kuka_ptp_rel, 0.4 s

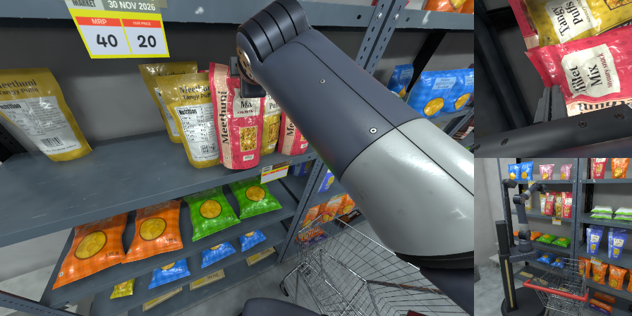R joints -43 -2 68 -31 49 120, 462 256 1535, 90 30 -31, -29 -10 -95, 2. Torso joints 574. Base. Head 13 38. Camera 24 174 1613, 77 18 -61, 23 -97 0

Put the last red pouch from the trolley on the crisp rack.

PTP_REL {A1 -0.01, A2 0.24, A3 0.07, A4 -0.15, A5 -0.26, A6 0.22}
GRIP(0.0)
